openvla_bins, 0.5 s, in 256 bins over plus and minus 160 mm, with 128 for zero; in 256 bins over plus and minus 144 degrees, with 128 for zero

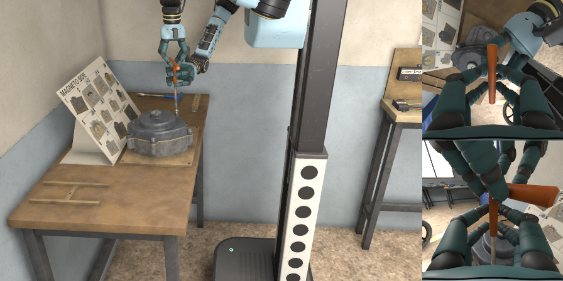R -133 -218 1308, -38 42 -82, -92 -19 33, 6, tips 19 -10 132, 19 13 131, -19 13 131, -19 -13 131. L -130 -275 1294, 0 88 47, 95 -15 29, 8, tips 18 12 130, 19 -13 131, -19 -13 131, -19 11 131. Base. Camera 1520, 0 -88 -47

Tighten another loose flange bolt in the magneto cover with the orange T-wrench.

129 127 129 128 128 128 0 128 131 128 128 126 127 128 125 127 128 130 127 127 128 128 128 164 147 0 128 128 128 128 128 128 128 128 128 128 128 128 128 128 128
